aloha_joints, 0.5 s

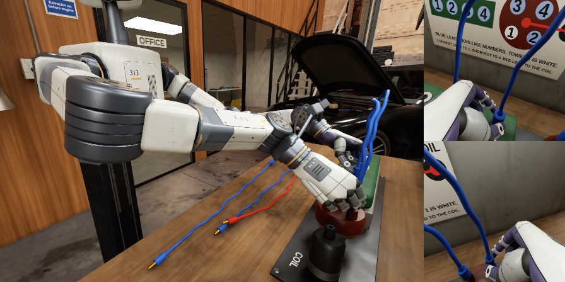R joints 79 30 -97 86 25 -67 147, 729 -129 951, 56 39 -73, 56 -83 0, 4, tips 15 32 124, 16 57 126, 6 46 63, -10 43 56, -22 42 50. L joints 53 11 -35 60 40 -47 52, 778 45 947, 18 -68 -71, -97 -25 0, 5, tips 17 -33 124, 17 -62 125, 7 -45 63, -10 -43 56, -22 -42 51. Torso joints 715. Base. Camera 582 -568 1202, -34 89 -30, 94 35 -3
[0.918, 0.192, -0.614, 1.045, 0.692, -0.817, 0.910, 0.05, 0.017, -0.033, 0.124, 0.017, -0.062, 0.125, 0.007, -0.045, 0.063, -0.010, -0.043, 0.056, -0.022, -0.042, 0.051, 1.384, 0.517, -1.692, 1.493, 0.443, -1.174, 2.565, 0.04, 0.015, 0.032, 0.124, 0.016, 0.057, 0.126, 0.006, 0.046, 0.063, -0.010, 0.043, 0.056, -0.022, 0.042, 0.050, 0.715, 0.000, 0.000, 0.000]

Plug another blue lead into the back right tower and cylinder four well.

[0.906, 0.159, -0.624, 0.931, 0.711, -0.736, 0.847, 0.00, 0.020, -0.059, 0.112, 0.020, -0.036, 0.113, 0.007, -0.045, 0.063, -0.010, -0.043, 0.055, -0.021, -0.041, 0.051, 1.361, 0.486, -1.722, 1.423, 0.450, -1.131, 2.567, 0.00, 0.018, 0.063, 0.111, 0.022, 0.025, 0.109, 0.006, 0.046, 0.063, -0.010, 0.043, 0.055, -0.021, 0.042, 0.051, 0.714, 0.000, 0.000, 0.000]
